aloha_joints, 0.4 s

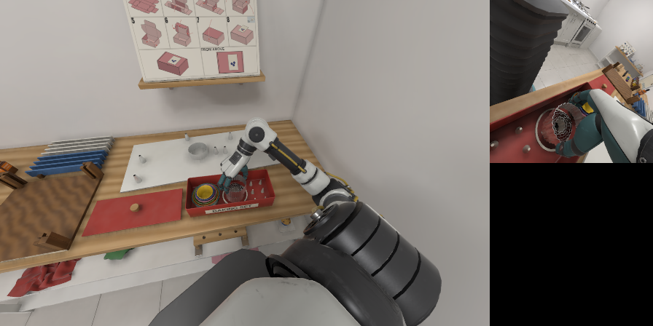R joints 11 46 123 88 -100 -51, 360 -256 92, 0 0 -100, 0 100 0, 76, tips 15 1 125, 24 92 125, 6 92 125, -10 42 56, -22 42 51. Torso joints 359. Base. Camera 67 -55 608, 51 -43 -75, -63 -78 2
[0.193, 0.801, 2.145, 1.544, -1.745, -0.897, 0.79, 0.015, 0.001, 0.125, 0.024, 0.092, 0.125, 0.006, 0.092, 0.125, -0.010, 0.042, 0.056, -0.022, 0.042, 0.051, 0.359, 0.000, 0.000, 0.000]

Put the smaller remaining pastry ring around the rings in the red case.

[0.185, 0.784, 2.135, 1.523, -1.749, -0.911, 0.64, 0.016, 0.017, 0.126, 0.023, 0.085, 0.126, 0.006, 0.083, 0.124, -0.010, 0.042, 0.056, -0.022, 0.042, 0.051, 0.359, 0.000, 0.000, 0.000]
